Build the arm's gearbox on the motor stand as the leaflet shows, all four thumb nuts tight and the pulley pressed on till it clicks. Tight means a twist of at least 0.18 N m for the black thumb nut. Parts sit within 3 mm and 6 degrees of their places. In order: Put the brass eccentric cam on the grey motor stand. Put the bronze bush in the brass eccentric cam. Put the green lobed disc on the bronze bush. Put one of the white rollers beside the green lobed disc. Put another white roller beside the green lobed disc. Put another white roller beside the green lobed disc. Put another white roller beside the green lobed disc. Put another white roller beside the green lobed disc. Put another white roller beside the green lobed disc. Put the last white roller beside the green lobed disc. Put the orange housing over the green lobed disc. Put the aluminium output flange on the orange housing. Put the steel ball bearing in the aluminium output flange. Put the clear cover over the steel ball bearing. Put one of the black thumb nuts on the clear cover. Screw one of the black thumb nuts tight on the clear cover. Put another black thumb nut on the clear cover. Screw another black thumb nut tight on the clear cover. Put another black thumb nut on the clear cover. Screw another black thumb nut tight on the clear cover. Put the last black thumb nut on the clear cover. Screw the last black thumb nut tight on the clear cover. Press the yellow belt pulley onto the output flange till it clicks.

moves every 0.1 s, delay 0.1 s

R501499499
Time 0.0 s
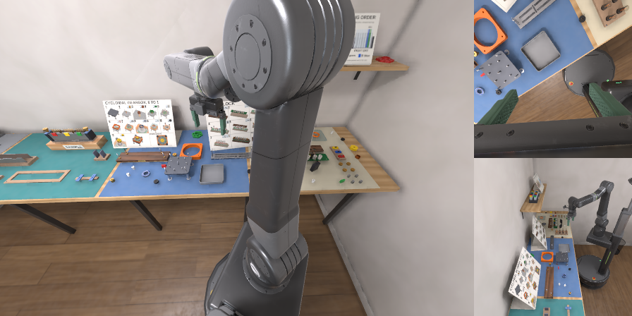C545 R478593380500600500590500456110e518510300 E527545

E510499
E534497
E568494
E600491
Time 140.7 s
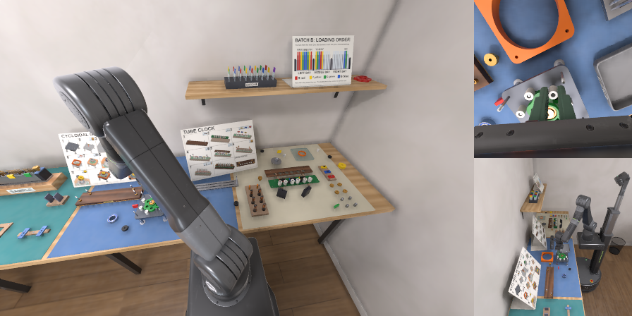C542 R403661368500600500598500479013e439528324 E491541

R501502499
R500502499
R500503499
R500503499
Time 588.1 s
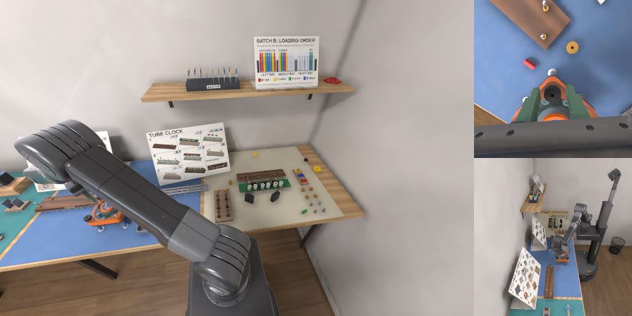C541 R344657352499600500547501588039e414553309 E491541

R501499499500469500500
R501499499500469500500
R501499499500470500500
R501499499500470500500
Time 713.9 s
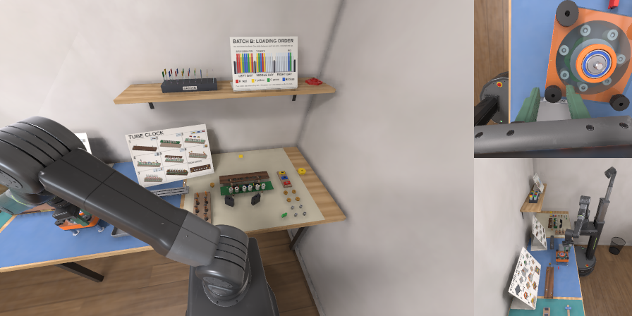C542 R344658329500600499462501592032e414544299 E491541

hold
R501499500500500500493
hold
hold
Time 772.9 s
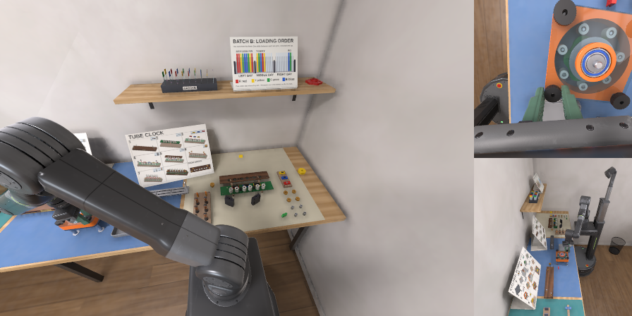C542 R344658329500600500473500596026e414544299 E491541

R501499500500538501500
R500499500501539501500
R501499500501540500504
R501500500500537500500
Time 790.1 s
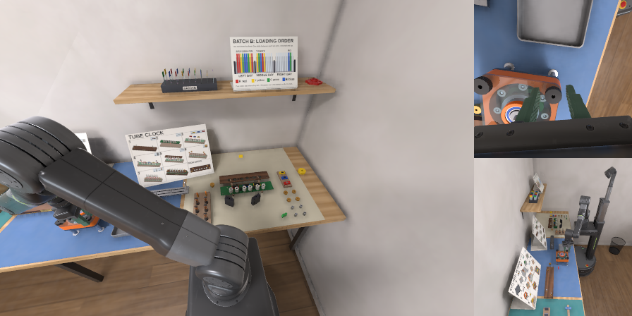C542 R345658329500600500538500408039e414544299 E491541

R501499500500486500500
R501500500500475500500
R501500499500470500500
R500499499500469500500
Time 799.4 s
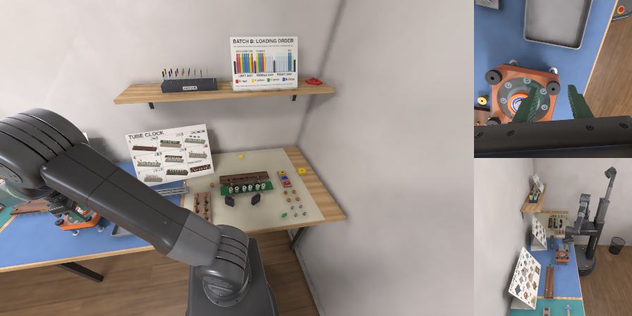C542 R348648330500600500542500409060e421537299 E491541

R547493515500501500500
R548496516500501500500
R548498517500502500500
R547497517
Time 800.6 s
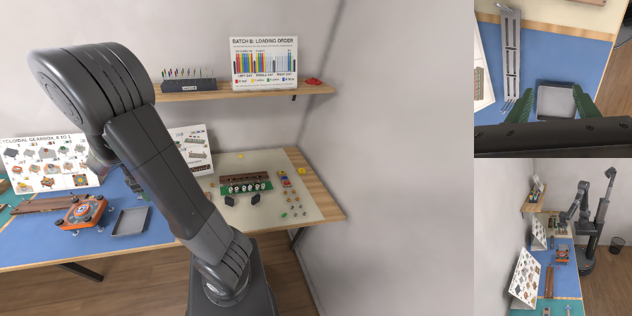C542 R409644352499600500537500407060e456518307 E491541

R549500515501502500500
R550500513
R549499514500502499500
R548499517500502499500
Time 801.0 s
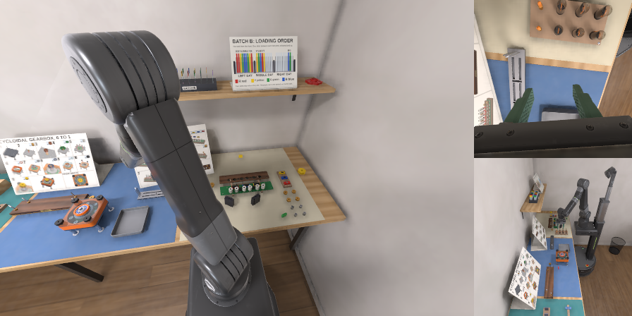C542 R431644359499600500534501406060e466516308 E491541

R547500517501502499500
R547502516501502499500
R547502516500502500500
R547501516500502500500
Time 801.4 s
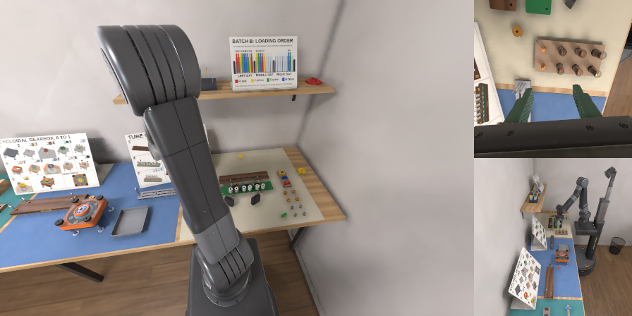C542 R451644366499600501531501405060e473515311 E491541

R548500516500502499500
R548500515500502499500
R549500515501502499500
R549500516501502499500
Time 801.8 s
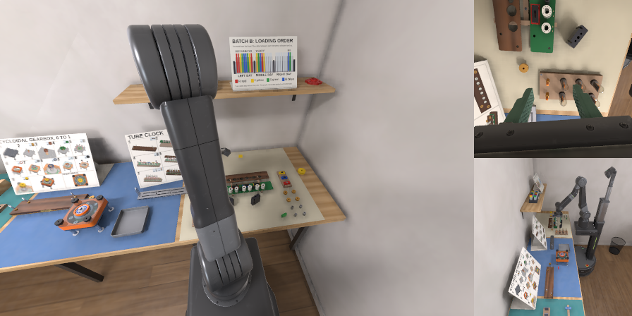C542 R472645373499600500528500404060e479515315 E491541

R549501517500502499500
R549502517500502499500
R548501518500502499500
R547501518500502499500
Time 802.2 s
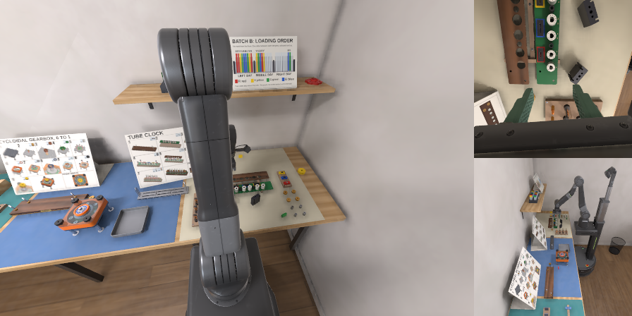C542 R493645381499600500525501403060e486517321 E491541

R547501518500502499500
R547501518501502500500
R548501517501502500500
R549501515500502499500
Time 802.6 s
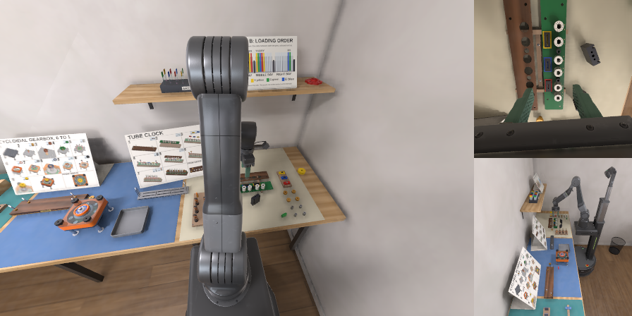C542 R514646388499600501522501403060e495520329 E491541

R548501516500502499500
R546502517500502499500
R545505517
R544508517500501499500
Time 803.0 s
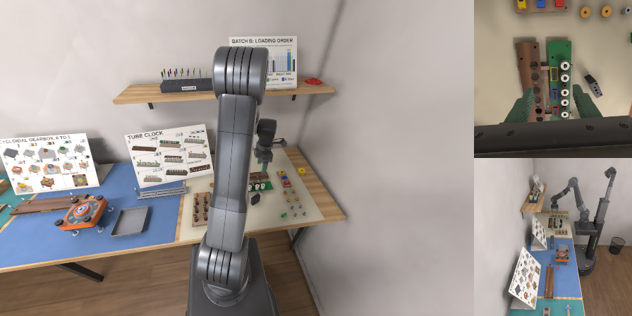C542 R535647396499600500520500402060e505526338 E491541

R544509517
R545509517501501500500
R546508517501502500500
R546508517
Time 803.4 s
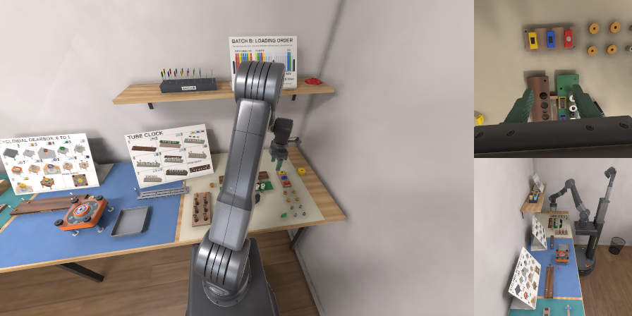C542 R558651405499600501518501402060e519534348 E491541

R546509517500501499500
R546509518500501499500
R546509518
R545510518501501499500
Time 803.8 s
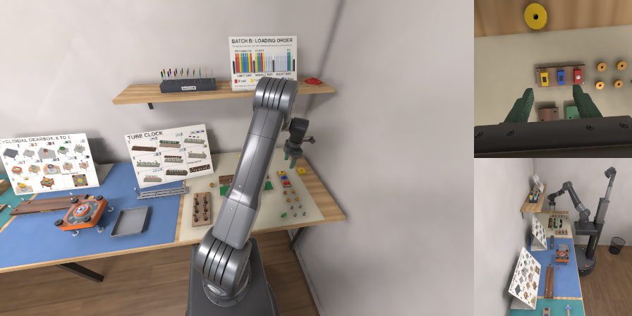C542 R579655413499600500516500401060e531546356 E491541

R544512517
R541515516500501500500
R531521511500501500500
R519525506
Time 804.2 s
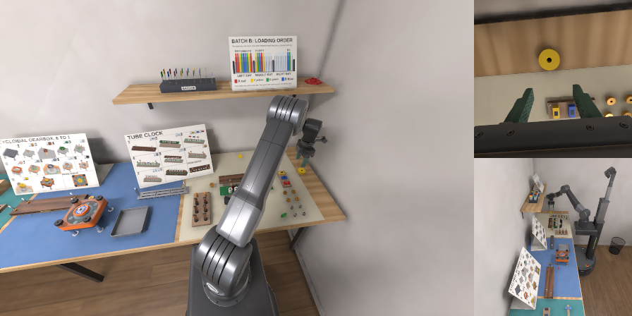C542 R597662421499600500515500401060e542561362 E491541

R510521502
R506515501
R503507500
hold
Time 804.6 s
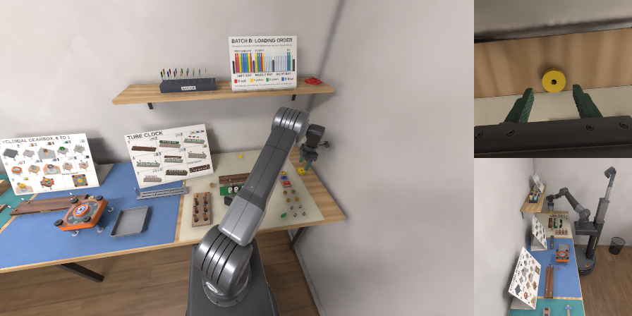C541 R599670421499600500514500401060e541566365 E491541

hold
hold
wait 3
R498498498
hold
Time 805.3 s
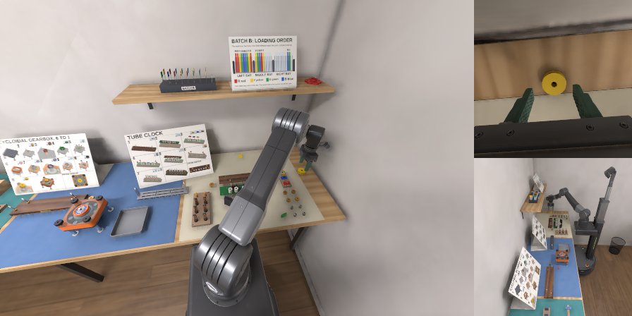C541 R599670421499600500514500401060e541566364 E491541

hold
hold
R499501499
R499503498
R498504498
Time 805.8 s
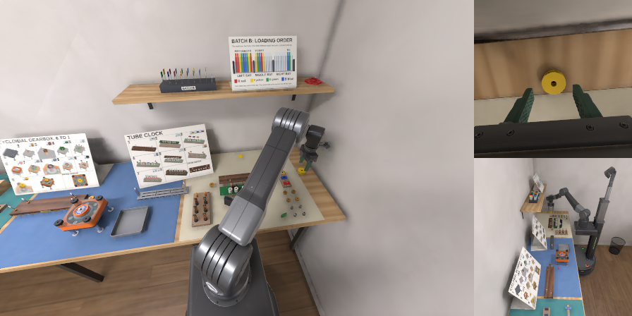C541 R599670421500600500514500401060e541566365 E491541

R499504498
R499504499
R499505499
R499505499
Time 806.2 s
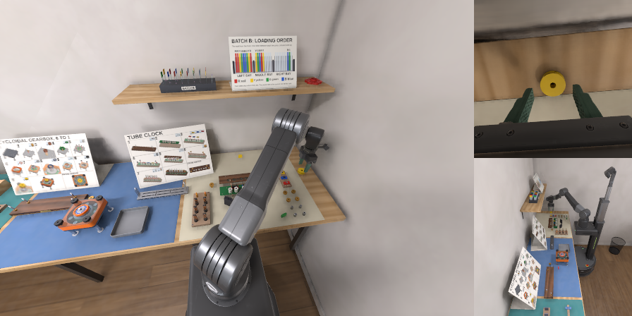C541 R599673421499600500514500401060e542567365 E491541

R499505498
R499504498
R499504498
R499505498
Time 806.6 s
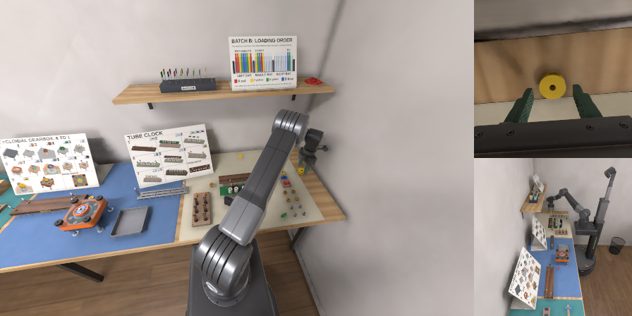C541 R599675421500600500514500401060e542568365 E491541

R499505498
R500505499
R500505499
R499505499
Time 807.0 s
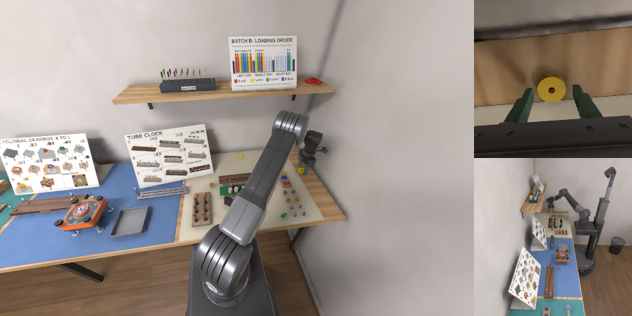C541 R599678420499600500514500401060e542569366 E491541

R499504499
R499504499
R499504499
R499504499
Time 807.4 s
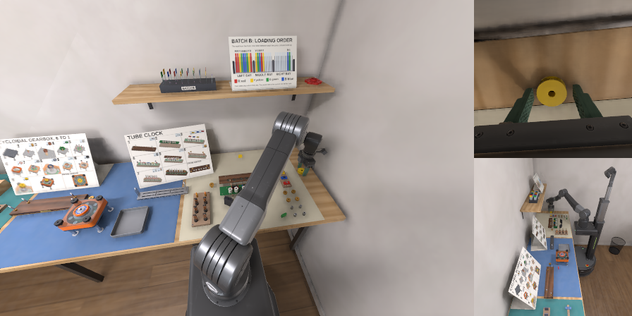C541 R599680421500600500514500401060e543571367 E491541

hold
hold
hold
R499498499500500500460
R499499499500500500460
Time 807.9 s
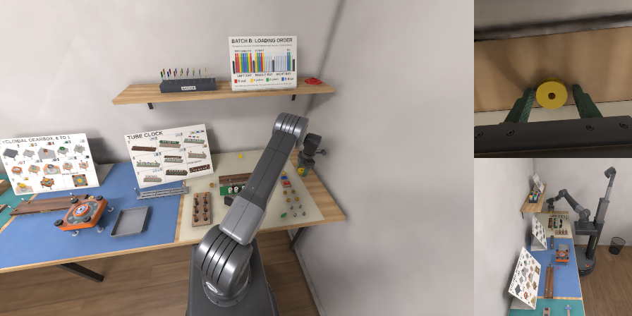C541 R599681420499600500514500401060e543571367 E491541

R500499499500500500460
hold
R499499499501500500490
R499499499501500500490
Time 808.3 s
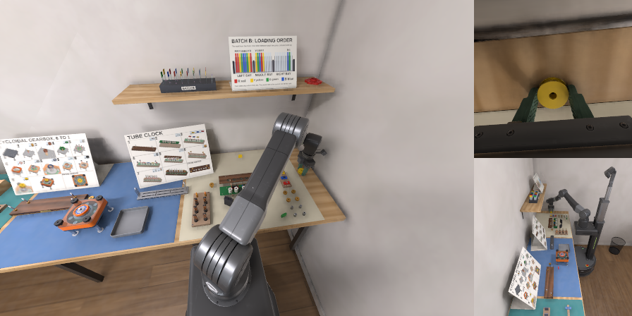C541 R599681420499600500514500401044e543571367 E491541

R499499499500500499490
hold
R499499499500500500500
hold
